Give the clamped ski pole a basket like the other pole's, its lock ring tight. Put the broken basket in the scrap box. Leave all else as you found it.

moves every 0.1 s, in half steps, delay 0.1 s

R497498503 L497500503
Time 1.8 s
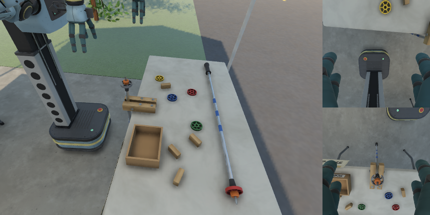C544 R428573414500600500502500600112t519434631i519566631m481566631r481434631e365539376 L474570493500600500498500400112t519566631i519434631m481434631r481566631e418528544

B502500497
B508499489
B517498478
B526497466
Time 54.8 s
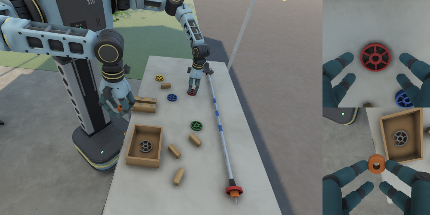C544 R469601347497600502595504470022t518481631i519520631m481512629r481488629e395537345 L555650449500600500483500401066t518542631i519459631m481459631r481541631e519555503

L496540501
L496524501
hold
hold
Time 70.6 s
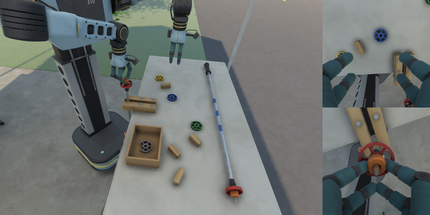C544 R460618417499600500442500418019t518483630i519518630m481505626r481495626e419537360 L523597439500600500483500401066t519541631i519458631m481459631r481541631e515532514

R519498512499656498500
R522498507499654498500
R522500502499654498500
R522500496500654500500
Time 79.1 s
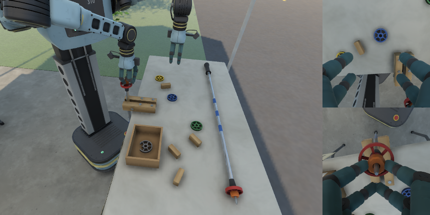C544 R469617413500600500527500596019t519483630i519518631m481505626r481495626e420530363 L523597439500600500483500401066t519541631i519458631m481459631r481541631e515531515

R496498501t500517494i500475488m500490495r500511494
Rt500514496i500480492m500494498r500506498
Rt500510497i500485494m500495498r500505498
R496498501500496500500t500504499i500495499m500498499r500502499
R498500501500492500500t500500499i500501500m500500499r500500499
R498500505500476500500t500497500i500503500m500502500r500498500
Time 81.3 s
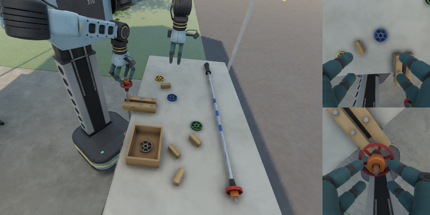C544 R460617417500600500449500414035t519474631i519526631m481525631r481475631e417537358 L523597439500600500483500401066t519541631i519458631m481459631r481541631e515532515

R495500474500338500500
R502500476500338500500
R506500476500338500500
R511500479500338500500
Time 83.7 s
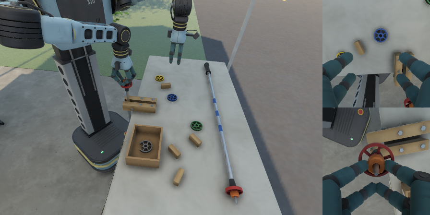C544 R462617410500600500590500456019t519482630i519518631m481504625r481494626e414539356 L523597439500600500483500401066t519541631i519458631m481459631r481541631e515532515

R484498519500660500500
R487498522500662500500
R494498524499662498500e514490514
R498498524499660498500e514486514
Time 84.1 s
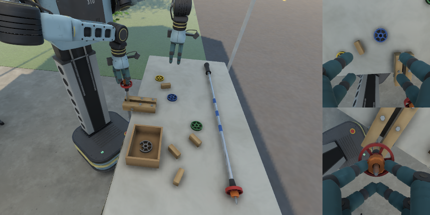C544 R460617413499600500525500403019t519482630i519518631m481505626r481495626e416538357 L523597439500600500483500401066t519541631i519458631m481459631r481541631e515532515

R505498524499660498500
R508498522502662499500
R513498519502662499500
R516498515502662499500
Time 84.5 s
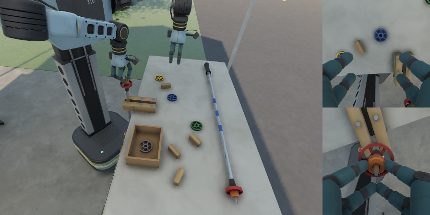C544 R461617417500600500442500419019t519482630i519518631m481505626r481495626e418537359 L523597439500600500483500401066t519541631i519458631m481459631r481541631e515532515

R519498510500662500500e515490518
R521498505499662498500e513486517
R522498501499660498500e513488519
R521498494499660498500e509488514
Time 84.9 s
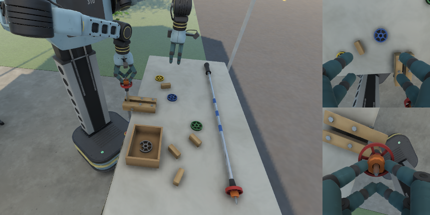C544 R464617419499600500402500482019t519482630i519518631m481505626r481495626e420536362 L523597439500600500483500401066t519541631i519458631m481459631r481541631e515532515

R519498489500660500500e506488511
R518498485500662500500
R512498481500662500500
R509498478500662500500
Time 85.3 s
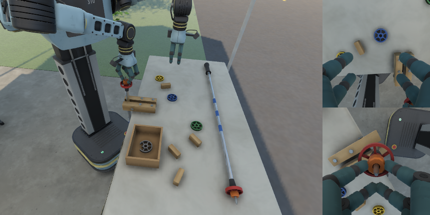C544 R468617418500600500431500572019t519483630i519518631m481505626r481495626e421533363 L523597439500600500483500401066t519541631i519458631m481459631r481541631e515531514

R504498475500660500500
R500498477500652500500
R496498482498612501500
R497498491498566501500
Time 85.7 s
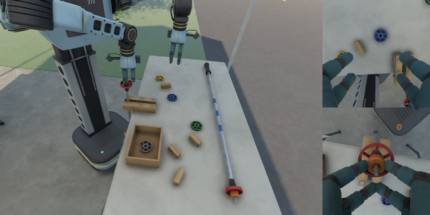C544 R469617414500600501499499600019t519483630i519518631m481505626r481495626e420532363 L523597439500600500483500401066t519541631i519458631m481459631r481541631e515531515

hold
hold
R496498500
hold
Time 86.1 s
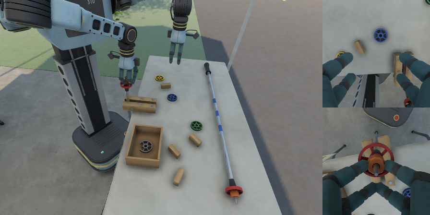C544 R469617413500600500527500596019t519482630i519518631m481505626r481495626e420531363 L523597439500600500483500401066t519541631i519458631m481459631r481541631e515532515

Rt500520491i500468483m500481488r500519488
R496498501500496500500t500507498i500488496m500493497r500507497
R496498501500492500500t500499500i500501500m500501500r500499500
R497498503500478500500t500497500i500503500m500503500r500497500
R498498507500458500500t500495500i500505500m500505500r500495500
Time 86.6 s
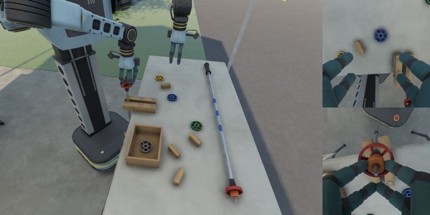C544 R469617413500600500523500597024t519480630i519520631m481507627r481493627e420531363 L523597439500600500483500401066t519541631i519458631m481459631r481541631e515532515

R499498513500418500500t500493500i500506499m500513502r500487502
R496498518500382500500i500505500m500514504r500486504
R493500522502356499500t500498501i500502500m500513504r500487504e507514502
R487500522502344499500m500509502
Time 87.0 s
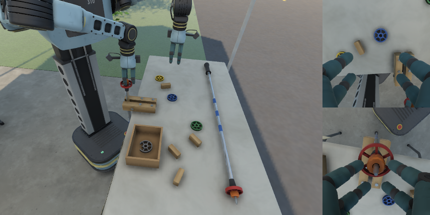C544 R469617415500600500481500598035t519474630i519525631m481518629r481482629e421532363 L523597439500600500483500401066t519541631i519458631m481459631r481541631e515532515

R482500520500340500500m500505501r500495501
R478500517499338498500m500503501
R476498511499338498500r500498500
R473498508500338500500
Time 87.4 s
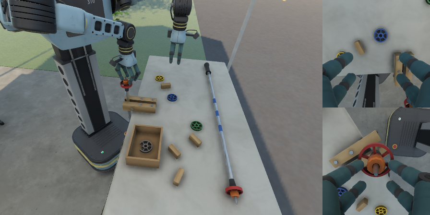C544 R466617419500600500413500549034t519475631i519525631m481524631r481476631e422534363 L523597439500600500483500401066t519541631i519458631m481459631r481541631e515531515

R472498500500338500500m500501500
R471500496500338500500
R475500490500336500500
R477500485500336500500e483506483
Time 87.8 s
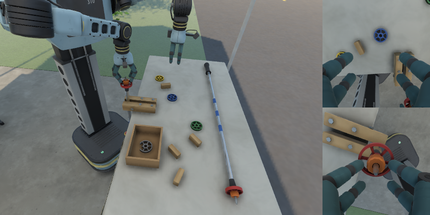C544 R462617418500600500412500453034t519475631i519525631m481525631r481475631e419537360 L523597439500600500483500401066t519541631i519458631m481459631r481541631e515531515

R480500482500338500500e484506485
R483500478500338500500e480504482
R491498476500338500500e480506480
R495498474500336500500e484508485
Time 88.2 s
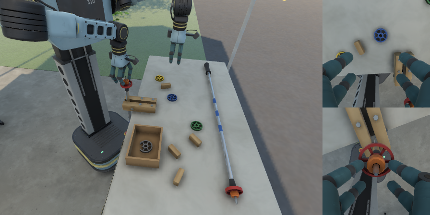C544 R460617416500600500470500405034t519475631i519525631m481526631r481475631e417537358 L523597439500600500483500401066t519541631i519458631m481459631r481541631e515532515

R501498474500336500500e487510488
R506500476500338500500e489510489
R511500479500338500500
R515500482500338500500
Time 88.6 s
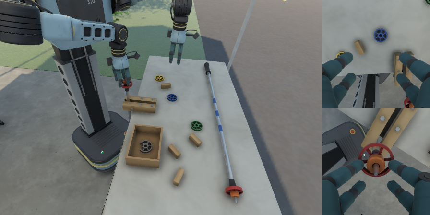C544 R461617412500600500563500423034t519475631i519525631m481526631r481475631e414539356 L523597439500600500483500401066t519541631i519458631m481459631r481541631e515532515

R519498487500336500500
R521498492500344500500
R516500496500386500500
R507500497499434498500
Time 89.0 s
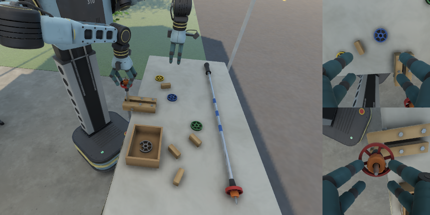C544 R464617410500600500599500487034t519475631i519525631m481526631r481475631e415540355 L523597439500600500483500401066t519541631i519458631m481459631r481541631e515531515

R502500499
hold
hold
hold
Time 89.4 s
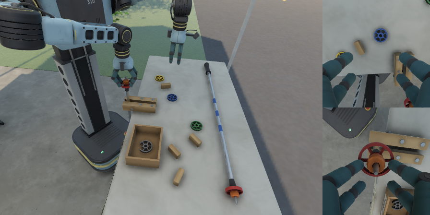C544 R465617410500600500600500506034t519475631i519525631m481526631r481475631e415541355 L523597439500600500483500401066t519541631i519458631m481459631r481541631e515531515

Rt500507500i500494500m500494500r500506500
R496498501500502500500t500513500i500488500m500488500r500512500
R496498501500506500500i500488500m500488500r500512500
R496498501500512500500t500502499i500497499m500497499r500503499
R494500500500528500500t500512494i500482492m500485493r500515493
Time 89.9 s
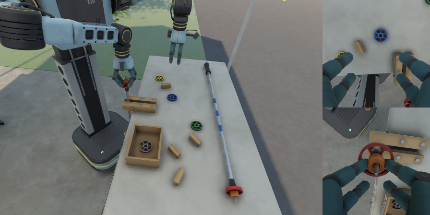C544 R464617410500600500600500505022t519481633i519520632m481516631r481485631e415541356 L523597439500600500483500401066t519541631i519458631m481459631r481541631e515531515

R490500502500548500500t500522487i500468481m500473483r500527483e498492501
R484500504500580500500t500527485i500462476m500468479r500532479
R481498507500610500500t500526486m500478484r500522484
R480498510500632500500t500528486i500461476m500476484r500524484
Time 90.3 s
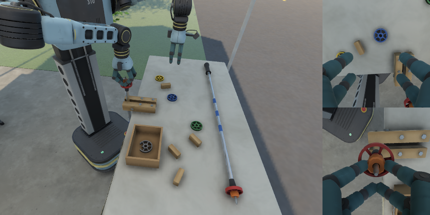C544 R463618410500600500599500483019t519482630i519518630m481505625r481495625e415540356 L523597439500600500483500401066t519541631i519458631m481459631r481541631e515532515

R480498514500642500500
R483498517500646500500
R486498520502648499500e508488510
R491498522502648499500
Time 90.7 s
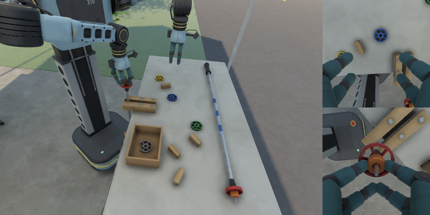C544 R460618412500600499554500416019t519483630i519518631m481505626r481495626e415539356 L523597439500600500483500401066t519541631i519458631m481459631r481541631e515532515

R496498523502648499500
R499498522500648500500
R504498522500648500500
R510498520500648500500
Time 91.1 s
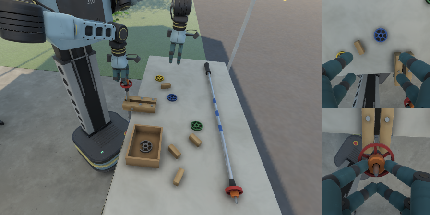C544 R460618416499600500477500403019t519483630i519518631m481505626r481495626e417537358 L523597439500600500483500401066t519541631i519458631m481459631r481541631e515532515

R513498517499648498500
R516498513499648498500e514490516
R516498509499648498500e512488515
R519498506499648498500e512488515
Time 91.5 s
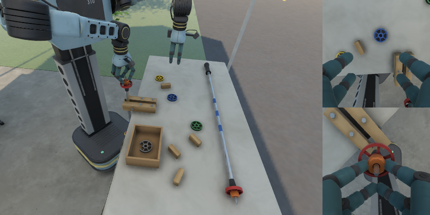C544 R462618418499600500420500441019t519483630i519518631m481505626r481495626e419537360 L523597439500600500483500401066t519541631i519458631m481459631r481541631e515532515

R520498501499644498500e509488512
R516498498499622498500
R511498496500594500500
R507498495500574500500t500527487i500460475
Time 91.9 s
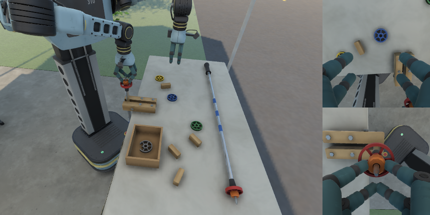C544 R465618419500600500401500514019t519483630i519518631m481505626r481495626e421535363 L523597439500600500483500401066t519541631i519458631m481459631r481541631e515532514

R505498496500562500500
R504496494499560498500
R504496494499558498500
R504498494499558498500
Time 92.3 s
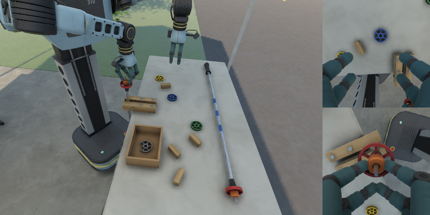C544 R467618418500600500413499550019t519482630i519518631m481505626r481495626e422535363 L523597439500600500483500401066t519541631i519458631m481459631r481541631e515532515

R502498493500556500500
R502498493500556500500
R502498493500556500500
R502496493500558500500
